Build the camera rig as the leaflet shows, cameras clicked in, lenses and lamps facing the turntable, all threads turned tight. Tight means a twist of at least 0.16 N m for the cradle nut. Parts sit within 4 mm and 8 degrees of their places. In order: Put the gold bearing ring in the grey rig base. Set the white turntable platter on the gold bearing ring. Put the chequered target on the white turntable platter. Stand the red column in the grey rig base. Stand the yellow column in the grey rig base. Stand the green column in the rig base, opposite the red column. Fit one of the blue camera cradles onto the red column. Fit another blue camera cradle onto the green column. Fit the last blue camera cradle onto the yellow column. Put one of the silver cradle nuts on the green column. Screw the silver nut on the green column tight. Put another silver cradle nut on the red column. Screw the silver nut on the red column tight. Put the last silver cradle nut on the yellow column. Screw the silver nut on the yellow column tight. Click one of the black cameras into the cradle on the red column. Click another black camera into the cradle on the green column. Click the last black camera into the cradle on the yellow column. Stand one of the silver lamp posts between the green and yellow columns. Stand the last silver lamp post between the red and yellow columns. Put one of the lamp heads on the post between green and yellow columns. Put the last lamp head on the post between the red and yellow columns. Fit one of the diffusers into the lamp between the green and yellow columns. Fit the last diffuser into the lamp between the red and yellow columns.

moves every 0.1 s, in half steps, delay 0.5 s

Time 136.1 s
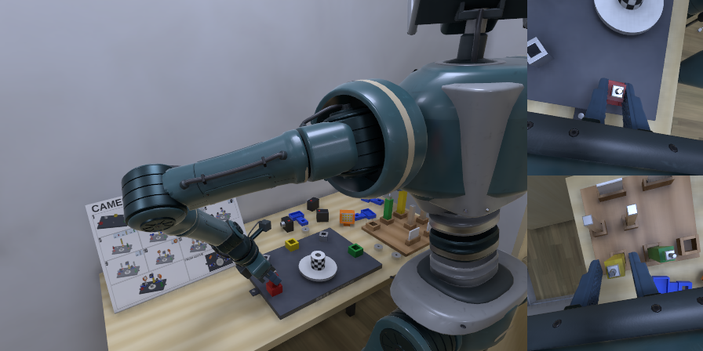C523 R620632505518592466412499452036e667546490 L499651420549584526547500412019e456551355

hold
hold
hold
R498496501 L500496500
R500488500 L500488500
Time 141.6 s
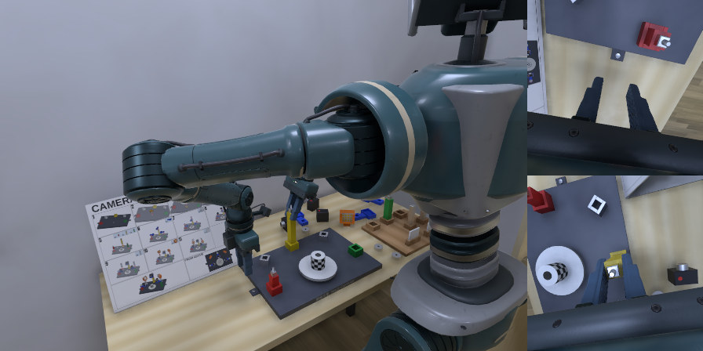C523 R514631466466592482453500588019e600551491 L479641420500600500547500412032e454544363

R500488500
R500478500
R500470500
R500464500
R500458500e504470505
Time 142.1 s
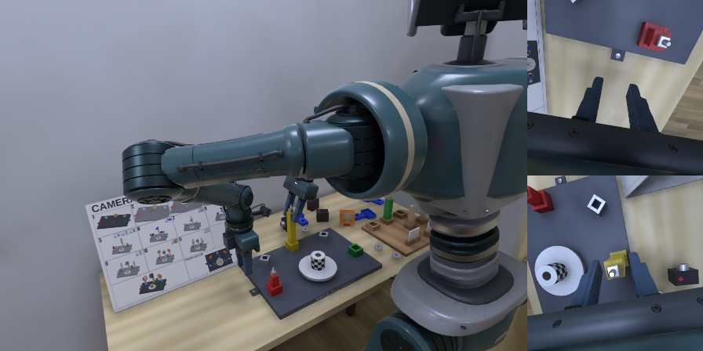C523 R514631466466592482453500588036e600551491 L479641420500600500547500412032e454544363

R513456505e517462510
R539458513501500497500e536462517
R573472527504500494500
R606488536506500489500
R628502546507500486500
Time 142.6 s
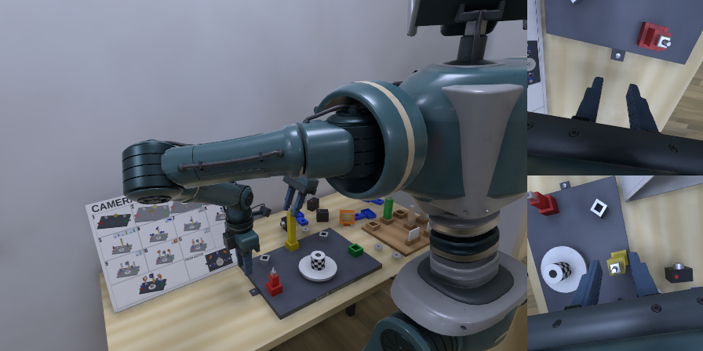C523 R514625466466592482453500588036e601548491 L479641420500600500547500412032e454544363

R635512547506500484500
R637518548508500483500
R637518548510500483500e595478502
R637518548509500481500
R637518548509500481500
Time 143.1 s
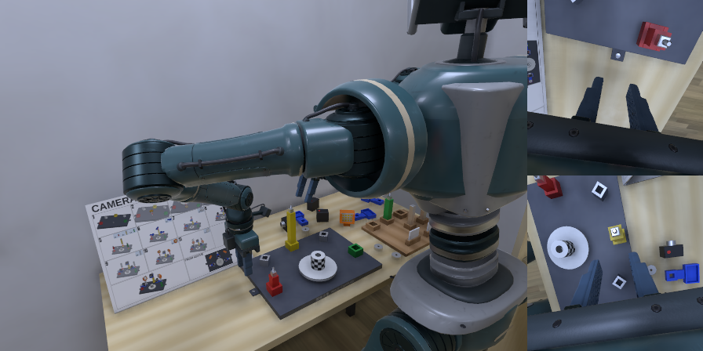C523 R527617471470594484453500588036e613538496 L479641420500600500547500412032e454544363

R637518548509498481500
R636520549510498483500
R630526545509500485500e600518469
R616532540507500486500e590530467
R589536533504500489500e562532472
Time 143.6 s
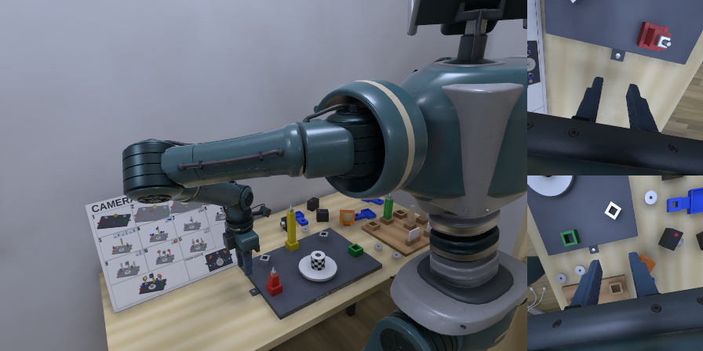C523 R563620484483598492453500588036e639533498 L479641420500600500547500412032e454544363

R550534519
R522524510
hold
R502504499
hold
